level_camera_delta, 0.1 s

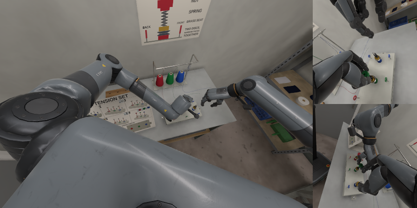R 297 540 285, 1 100 -1, -96 1 28, 21, tips 17 21 124, 26 72 125, 6 44 75, -13 40 67. L 189 631 311, 1 100 0, -53 1 -85, 17, tips 17 -29 124, 25 -61 124, 6 -63 124, -14 -43 56. Base. Head 22 62. Camera 741, 0 88 47, 100 0 0

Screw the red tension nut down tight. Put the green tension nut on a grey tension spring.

R500500500500500500501t501501499i500500500m500500500r500500500 L500501500501543500485t501487497i500505498m500507498r500500500 B500500500
